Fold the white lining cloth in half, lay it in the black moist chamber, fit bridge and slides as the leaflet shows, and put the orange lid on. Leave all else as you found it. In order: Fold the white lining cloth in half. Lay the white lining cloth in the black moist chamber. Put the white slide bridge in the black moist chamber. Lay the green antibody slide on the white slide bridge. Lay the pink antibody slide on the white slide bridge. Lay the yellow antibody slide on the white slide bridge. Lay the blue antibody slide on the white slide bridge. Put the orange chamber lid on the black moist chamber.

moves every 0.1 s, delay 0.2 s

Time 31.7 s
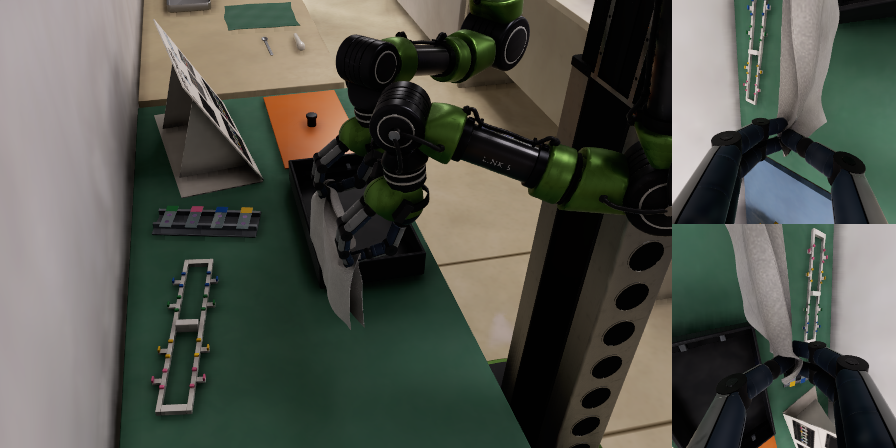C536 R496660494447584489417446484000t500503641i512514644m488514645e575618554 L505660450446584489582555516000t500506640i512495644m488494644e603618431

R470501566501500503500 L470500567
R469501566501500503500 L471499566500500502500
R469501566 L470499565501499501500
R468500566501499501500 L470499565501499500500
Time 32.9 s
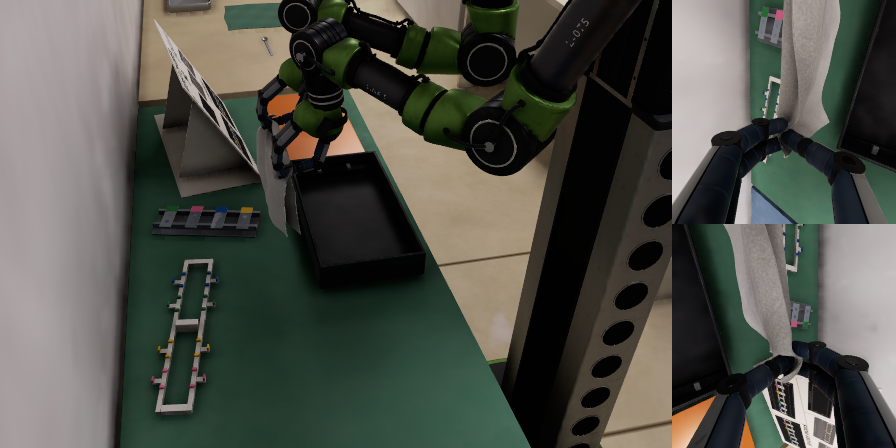C536 R468660552445583487419444483000t500503641i512514644m488514645e568619541 L477660508445583488581556517000t500506640i512495644m488494644e560612457

hold
hold
hold
hold
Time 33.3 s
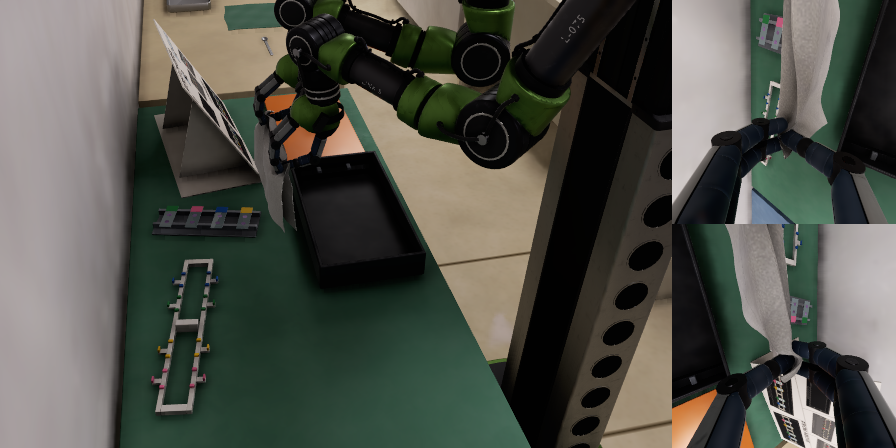C536 R467660554446583488419444482000t500503641i512514644m488514645e566619541 L476660510445583488581556517000t500506640i512495644m488494644e559611459

R501499499
R501498498 L501499498
hold
hold
hold
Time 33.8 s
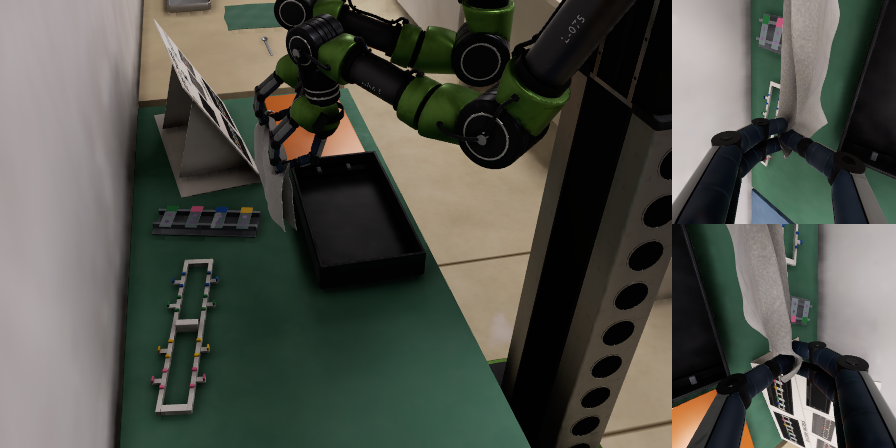C536 R467660554445583488419444482000t500503641i512514644m488514645e566619541 L476660510445583488581556517000t500506640i512495644m488494644e559611459

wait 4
R502501499500500499500 L502501499
R505509500501500497500 L505508500501500498500
R510519501501500494500 L510519501501500495500
R516530503502500491500 L516530502502500491500
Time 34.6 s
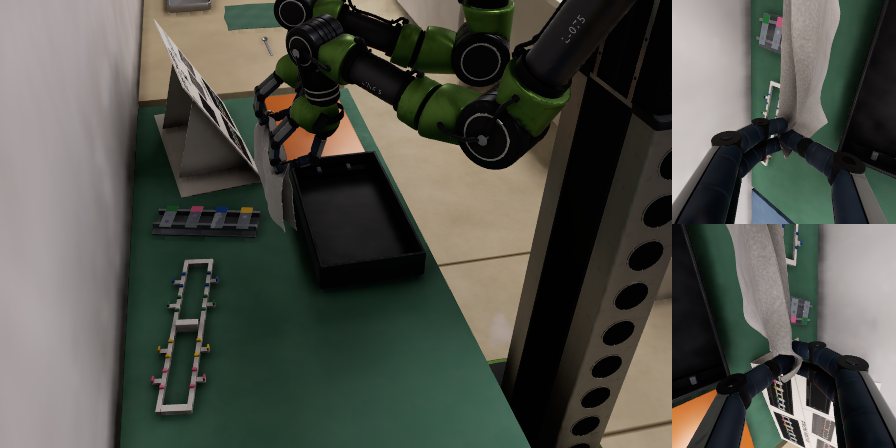C536 R467660554446583488419445482000t500503641i512514644m488514645e566619541 L476660510445583488581556517000t500506640i512495644m488494644e559611459

R522537504502500488500 L522538504503500488500
R527539504503500487500 L527539504503500487500
R531537505503500487500 L530536505503500487500
R533533505503500488500 L533533505503500488500
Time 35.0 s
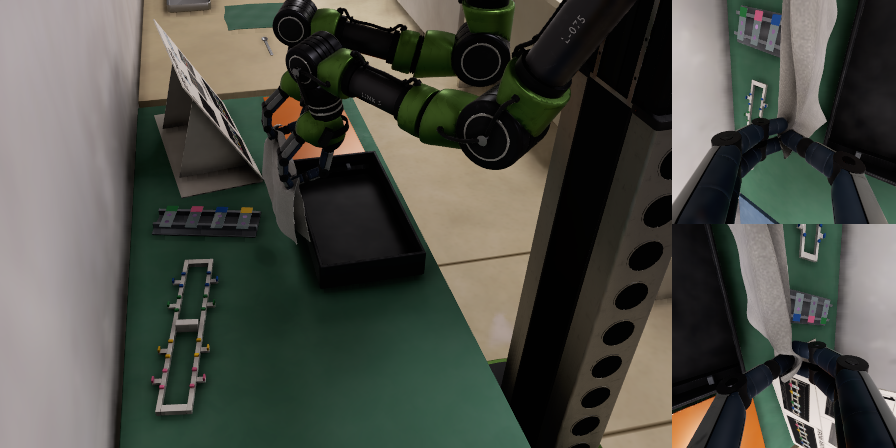C536 R472670555455589490413454481000t500503641i512514644m488514645e566619541 L481670511454588490586547518000t500506640i512495644m488494644e559611459

R535531506503500489500 L535531506503500488500
R535529506502501489500 L535530506503500489500
R534528506502501490500 L534528506502500489500
R533527506502500490500 L532526506502500490500
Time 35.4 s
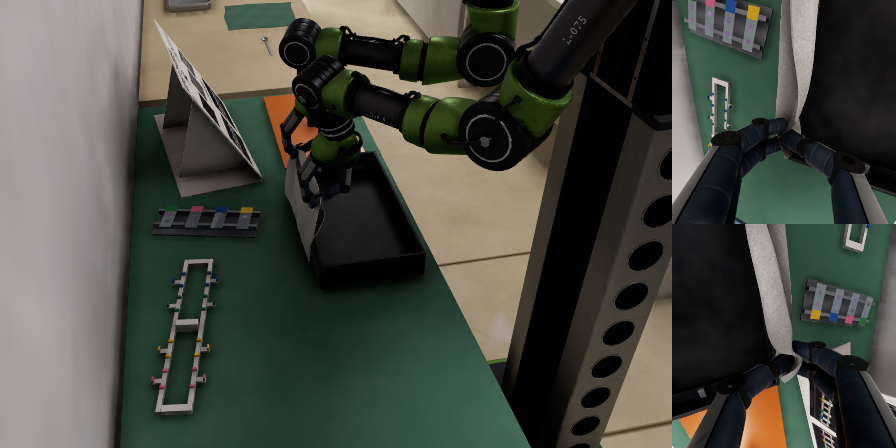C536 R481680557466594492408465480000t500503641i512514644m488514645e569619541 L491680513465593492591536519000t500506640i512495644m488494644e560612459

R532525506502500490500 L531525506502500490500
R531523506502500491500 L531524506502500491500
R531522505502500492500 L531522505502500492500
R531520505502500493500 L531520505502500493500
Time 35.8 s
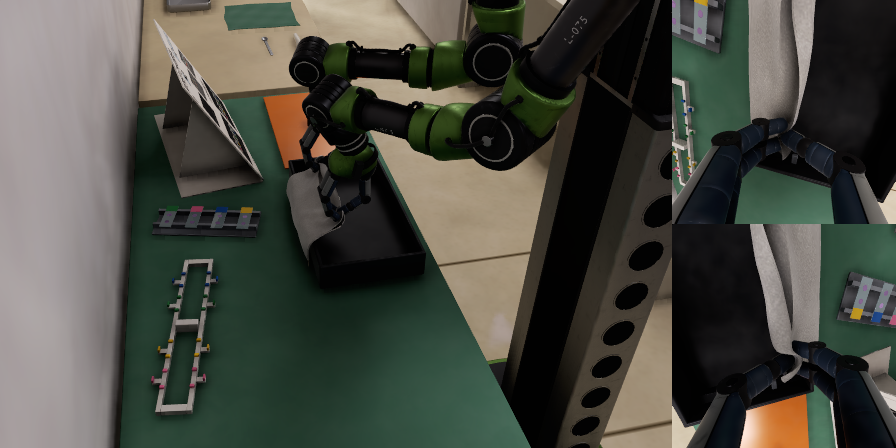C536 R492690559477597494405476480000t500503641i512514644m488514645e572619540 L501690515476597495595524520000t500506640i512495644m488494644e561612459

R531517505502500494500 L531517504502500494500
R529514505502500494500 L529514505502500494500
R527511505501500494500 L528512504501500495500
R526510504501500494500 L526510505501500495500
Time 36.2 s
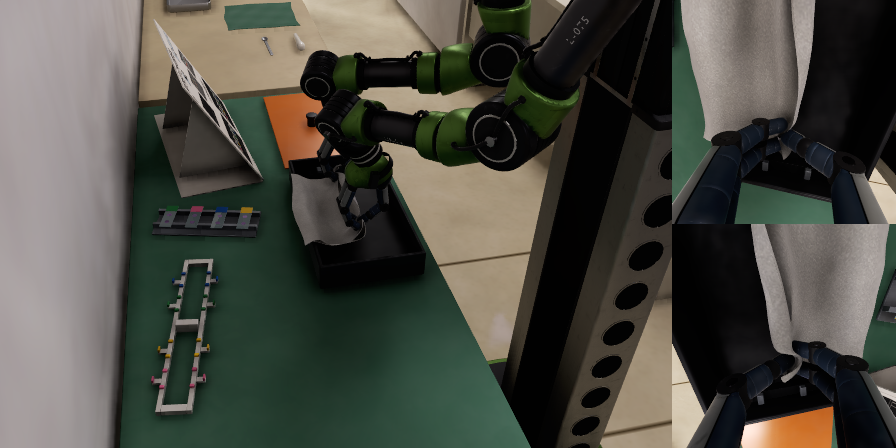C536 R503698562486599497403486479000t500503641i512514644m488514645e574618539 L512697518485599497597515521000t500506640i512495644m488494644e562612459

R526508504501500495500 L526509505501500495500
R525507504502500495500 L525507505502500495500
R523506504501500496500 L523506503502500495500
R517504503501500497500 L517504502
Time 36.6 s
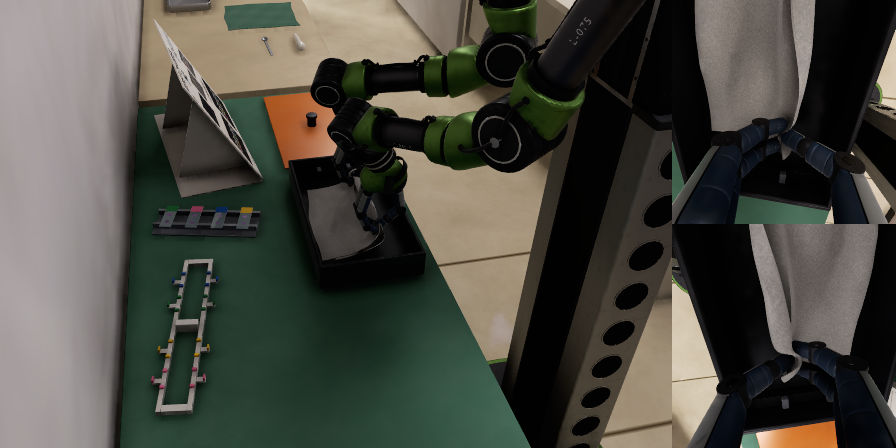C536 R511701563492600497403492479000t500503641i512514644m488514645e577618537 L520701520490600498597510521000t500506640i512495644m488494644e564613459

hold
hold
hold
hold
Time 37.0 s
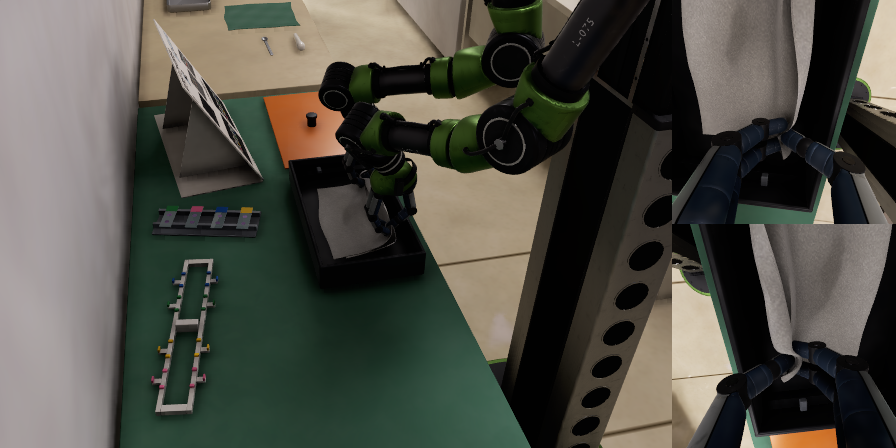C536 R517702565496600498402495479000t500503641i512514644m488514645e579617536 L526702521495600499598505521000t500506640i512495644m488494644e566613459

hold
R501499499
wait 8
Rt500516488i500483493m500484493 Lt500485493i500514493m500514493
Rt500499498i500493498m500493498 Lt500498501i500501499m500502499
Rt500483504i500501502m500501502 Lt500510505i500490502m500491502
Rt500480504i500504502m500504502 Lt500513505i500488502m500489502
Rt500480504i500505502m500505502 Lt500514504i500488502m500490502
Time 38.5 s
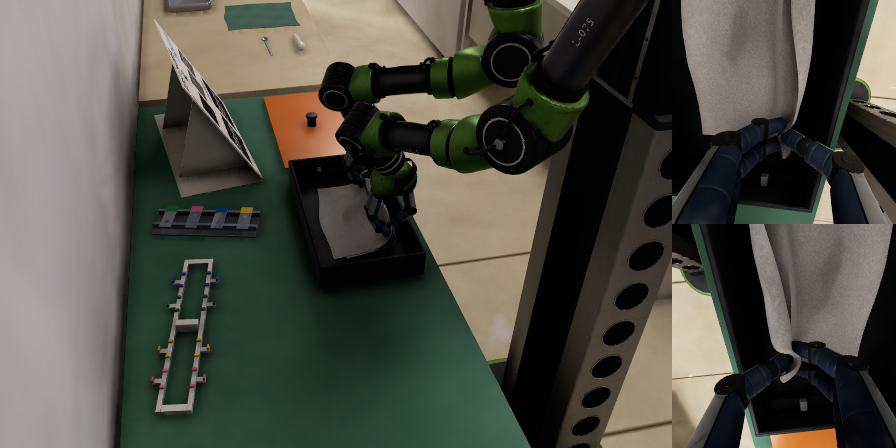C536 R517702565496600499402496479000t500500641i512513644m488513645e579617536 L526702521495600499598505521000t500506641i512494645m488492644e566613458

Rt500491502i500503501m500503501 Lt500506502i500495501m500495501
Rt500498500 Lm500499501
hold
R501495499500500501500 L501495499499500501500
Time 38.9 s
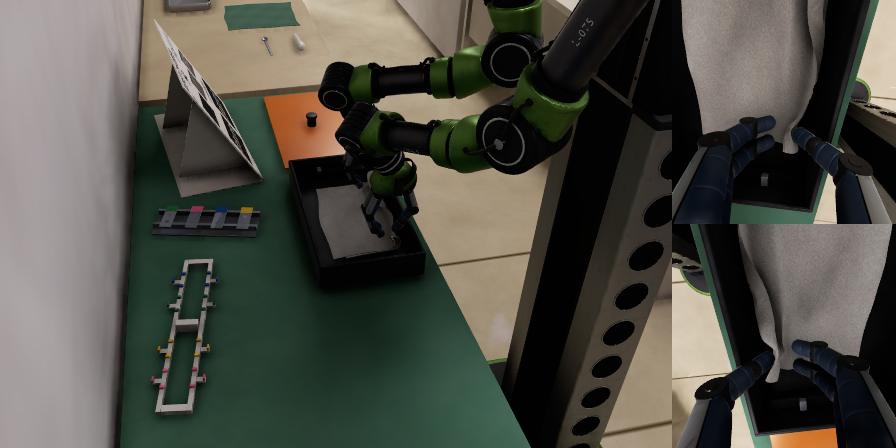C536 R517702565496600499402496479019t500481645i512517647m488517647e579617536 L526702521495600499598505521018t500518645i512483646m488483646e566613458

R499489499500500502500t500500501 L499489499499500502500
R497484499499500503500 L497484498499500503500
R495482498499500503500 L495482498500500503500
R490478497499500505500 L490478497499500505500
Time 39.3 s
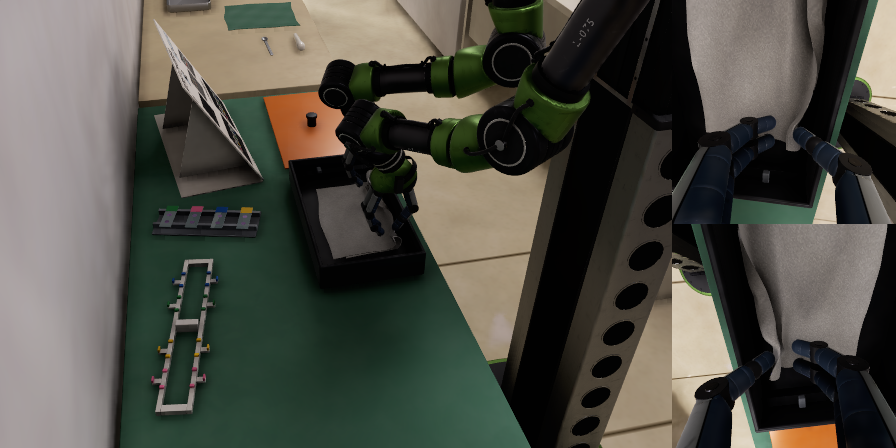C536 R517701565495600499402495479019t500481645i512517647m488517647e580617536 L526701521494600499598506521018t500518646i512483646m488483647e566614458

R485473496499500508500 L485474496498500508500
R477467494498500512500t500500499 L477468495497500512500
R471462493497500515500 L472462494497500515500
R467459492496500516500 L467458493497500517500
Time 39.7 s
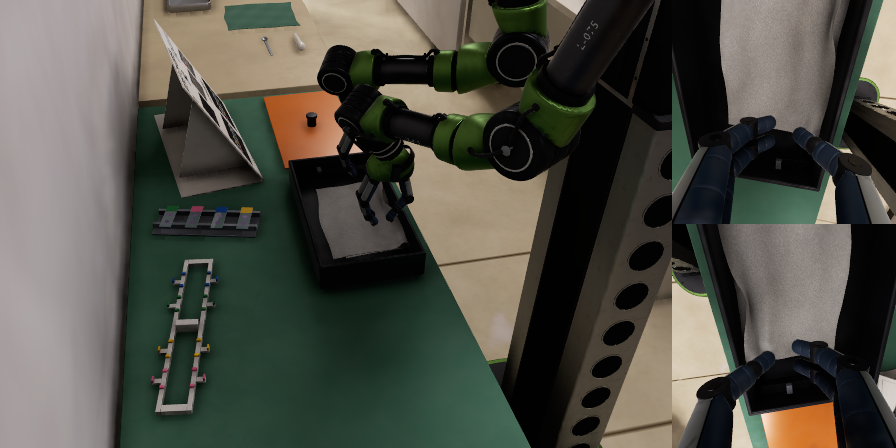C536 R512693564488599497403488479018t500482646i512517647m488517647e582617536 L522693520488599497597513521018t500519646i512483646m488483647e568615456

R466458492496500517500 L465457492497500517500
R466459492497500516500 L466459492496500516500
R468461493497500515500 L468461492497500515500
R472466494497500513500 L473466493497500513500
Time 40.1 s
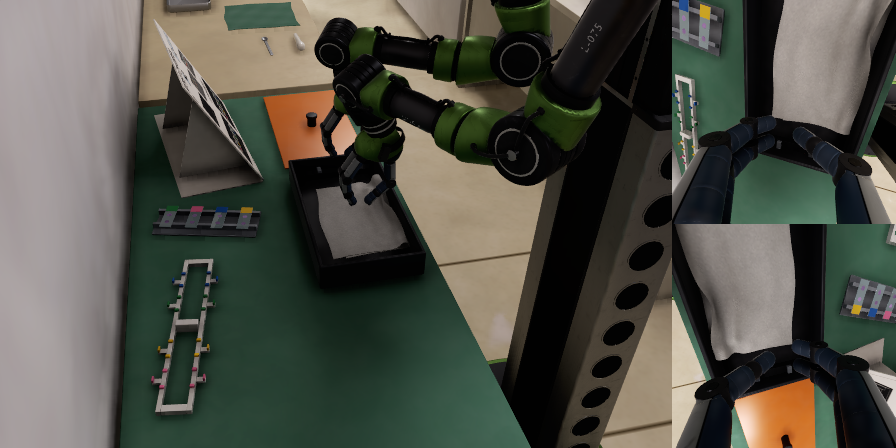C536 R501680561471595493407470480018t500482645i512517647m488517647e583617535 L510680517470595494593531520018t500519646i512483646m488483647e570615454

R477471495498500511500 L477472494498500511500
R485481496 L485481496
R493489497499500504500 L493490498499499504500
L498496499
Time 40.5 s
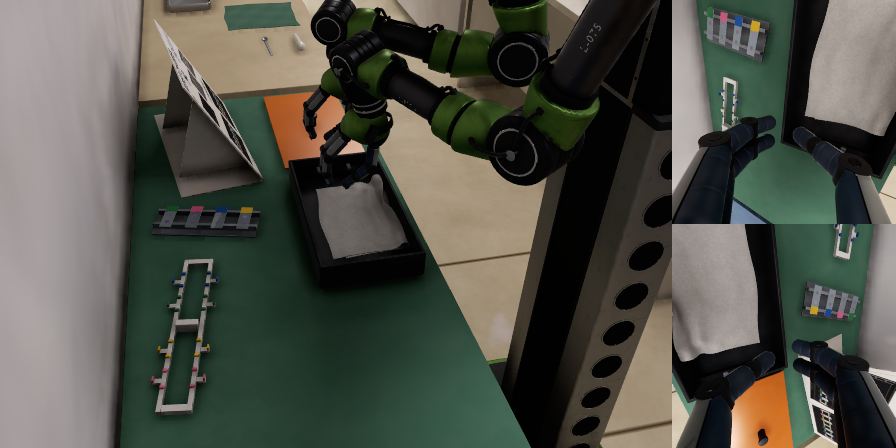C536 R491669559458590491412457481018t500482645i512517647m488517647e582617536 L501669515457590491588544519018t500519646i512483646m488483647e569615454

hold
hold
hold
Rt500499501i500501500m500502500
Rt500487504i500513503m500513503
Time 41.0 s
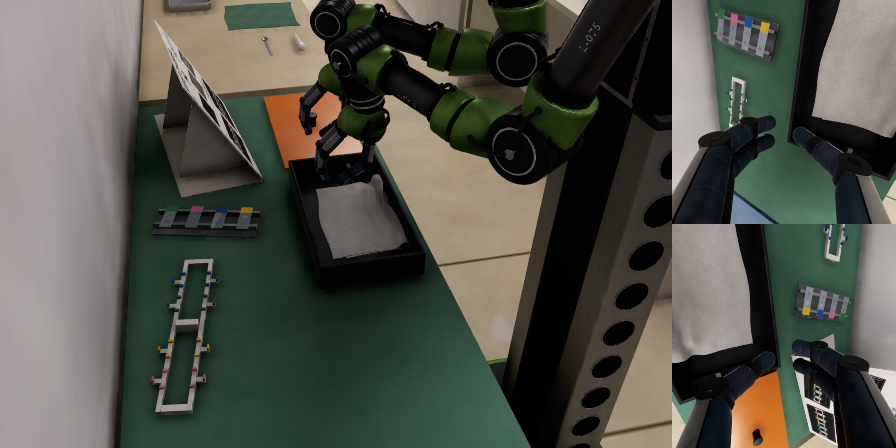C536 R490668559456589490413455482018t500482645i512517647m488517647e582617536 L499668515455589490587546519018t500519646i512483646m488483647e569615455

Rt500470505i500533505m500531505
Rt500453501i500546502m500547501
Rt500457496i500543496m500539497
Rm500528495
hold
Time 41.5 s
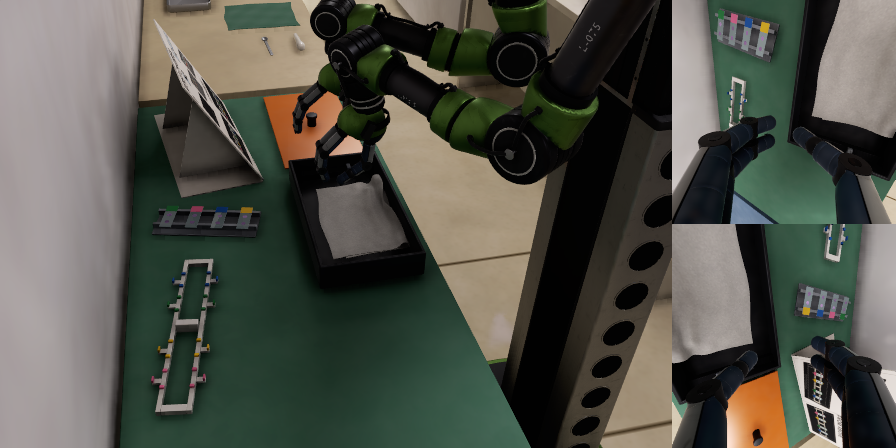C536 R490668559456589490413455482077t500452651i512547652m488546652e582617536 L499668515455589490587546519018t500519646i512483646m488483647e569615455

hold
Rm500502499
Rt500499500i500501500 B501498500
B505489500
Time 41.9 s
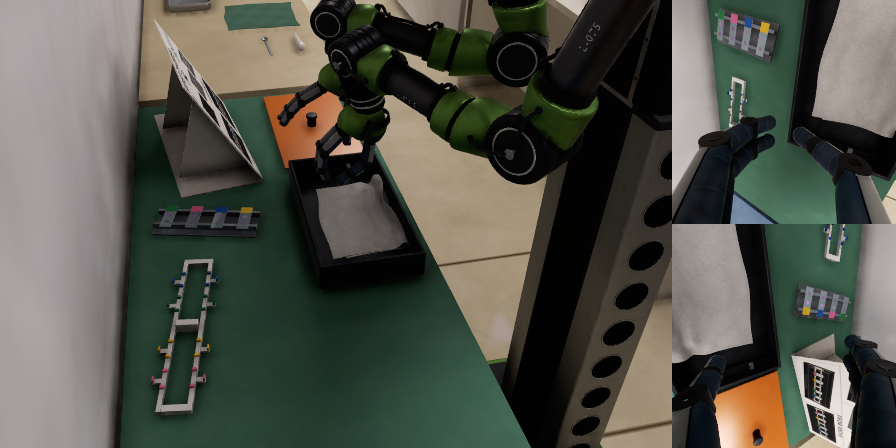C536 R490668559456589490413455482126t500426645i512573647m488574647e582617536 L499668515455589490587546519018t500519646i512483646m488483647e569615455

B512475500
B518462500
B523453501
B525448501
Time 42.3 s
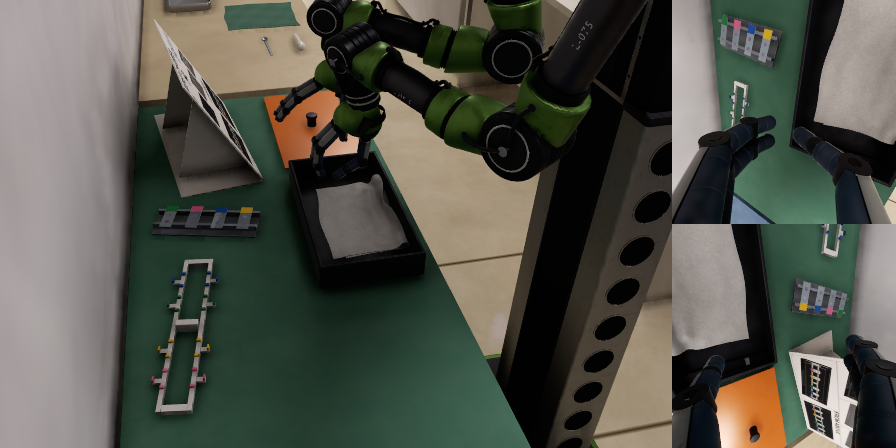C536 R488667561455589491413454481126t500425645i512574646m488574647e579617540 L497667518455589491587546519018t500519646i512483646m488483647e566615459

R498501502 B525449500
B521455500
B516465500
B510479500
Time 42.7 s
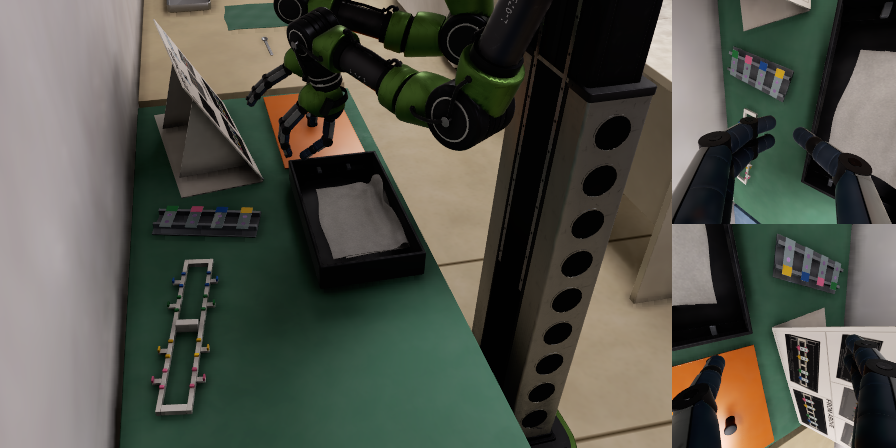C536 R470668583456589490413455482126t500425645i512574647m488574647e564617558 L479668540455589490587546519018t500519646i512483646m488483647e551615476

hold
hold
hold
hold
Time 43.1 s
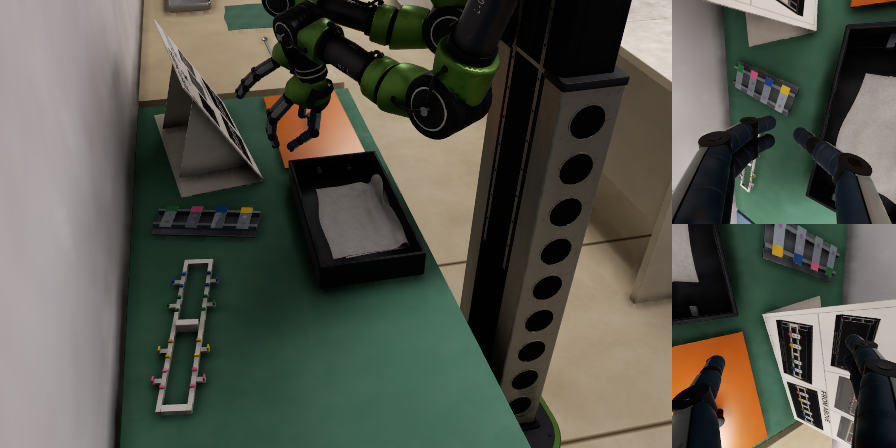C536 R465668589456589490413455482126t500425645i512574647m488574647e558617566 L475668545455589490587546519018t500519646i512483646m488483647e545615484

hold
hold
hold
hold
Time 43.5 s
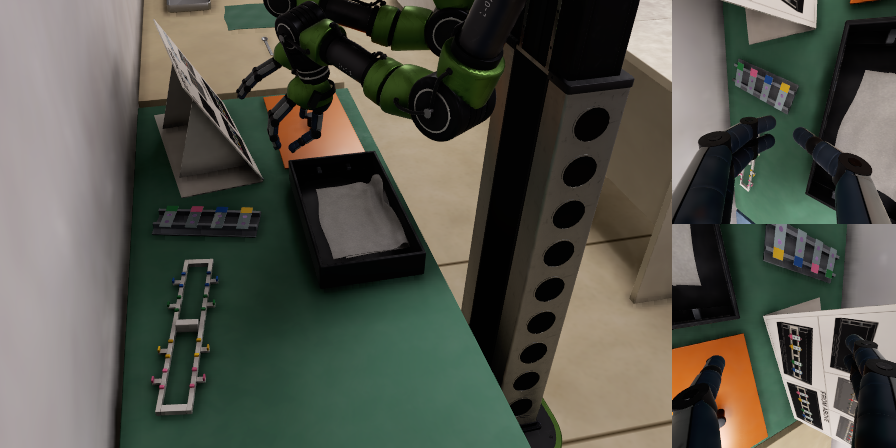C536 R466667588456589490413455482126t500425645i512574647m488574647e557617566 L475668545455589490587546519018t500519646i512483646m488483647e544615485

hold
hold
R501503499e499504500 L501503499e500504500
R500511500e499511500 L500511500e499511501
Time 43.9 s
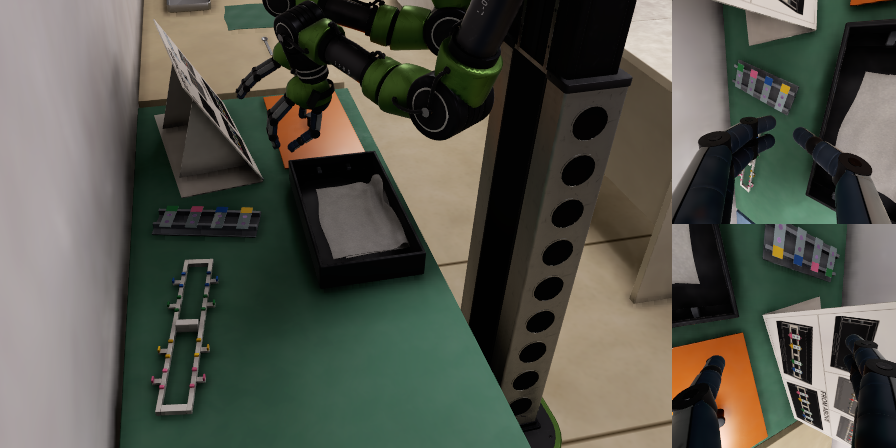C536 R465668589456589490413455482126t500425645i512574647m488574647e557617566 L475668545455589490587546519018t500519646i512483646m488483647e544615485

R500521500e500520500 L500521500e500519500
R501528500e500525500 L501528500e500525500
R501531499e501527500 L501531499e500527500
R502529499e500527500 L502530499e500527500
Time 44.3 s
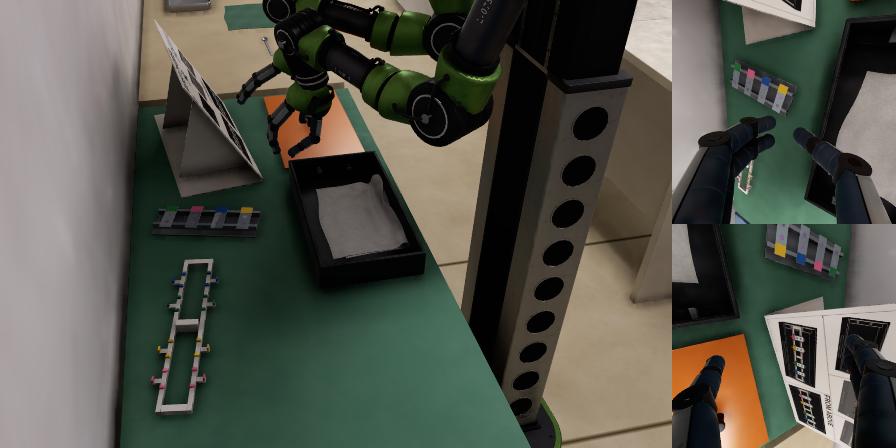C536 R465672589456589490413455482126t500425645i512574647m488574647e557620566 L475672545455589490587546519018t500519646i512483646m488483647e544618485

R501526499e500527500 L502527499e500527500
R501521500e500527500 L502521499e500527500
Re499520500 Le500520500
R501505500 L501505500
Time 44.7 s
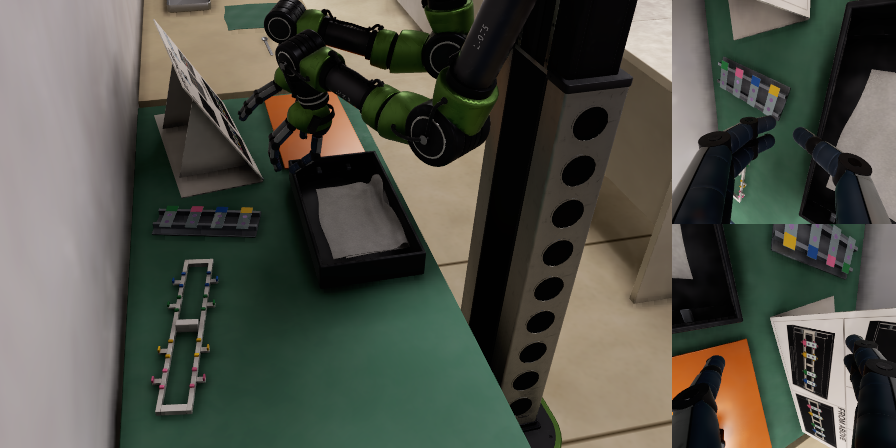C536 R465681589456589490413455482126t500425645i512574647m488574647e557628566 L475681545455589490587546519018t500519646i512483646m488483647e544627485

hold
hold
L501500499
hold
hold
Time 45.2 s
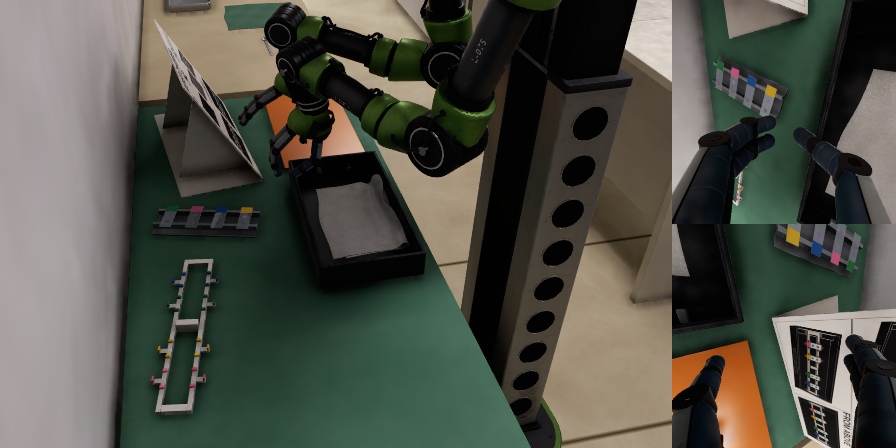C536 R465684589456589490413455482126t500425645i512574647m488574647e557633566 L475684545455589490587546519018t500519646i512483646m488483647e544632485

Rt500503501i500498501m500498501 L496501489500495499500t500508500i500492500m500492500
Rt500510504i500492503m500492503 L490503478501489497500
Rt500505500i500495500m500495500 L481505462502481495500
L475507449503476493500
Rt500499498i500499498m500500498 L470509439504471492500
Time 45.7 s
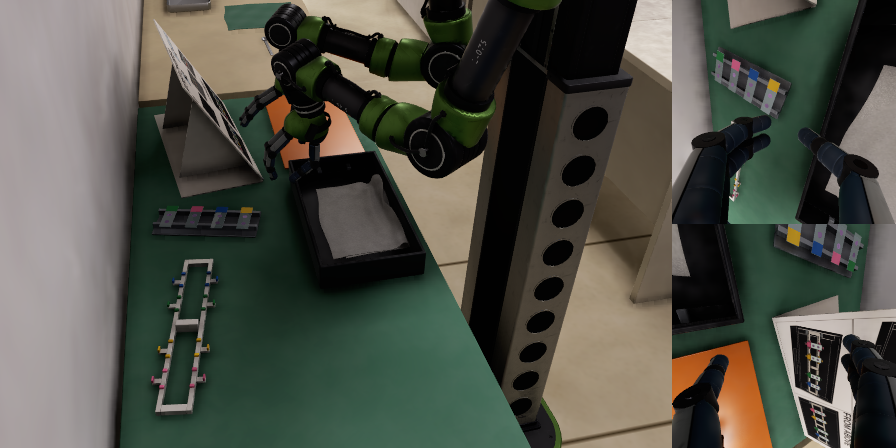C536 R465684589456589490413455482122t500430648i512570648m488570648e557633566 L473685541457590488586544525031t500525646i512477647m488477647e544632484

Rt500502499i500498499m500498499 L467510433505468492500
Rt500504499i500496499m500496499 L465511430505466492500
Ri500495500m500496500 L465511428506465492500
Rt500504500i500496500m500495500 L465510428507465493500
